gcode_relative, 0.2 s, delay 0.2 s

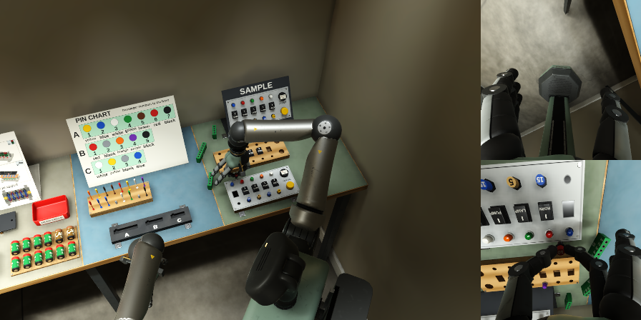R 402 -493 939, 4 2 -100, 76 65 5, 8, tips 0 -14 144, 23 88 140, 0 11 146, -23 88 140. L 484 22 947, 0 0 -100, 0 -100 0, 126, tips 0 76 145, 23 -74 147, 0 -74 147, -23 -74 147. Base. Camera 5 425 2385, 23 -55 -80, -92 -38 0

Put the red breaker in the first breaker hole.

T1 G91 G1 X-17.9 Y31.8 Z-3.8 A0.2 B-0.2 C0.0 S0.0
T1 M100 (thumb) 0.0 2.4 -0.9
T1 M100 (index) 0.0 -3.7 1.9
T1 M100 (middle) 0.0 -3.0 -1.9
T1 M100 (ring) 0.0 0.2 0.4
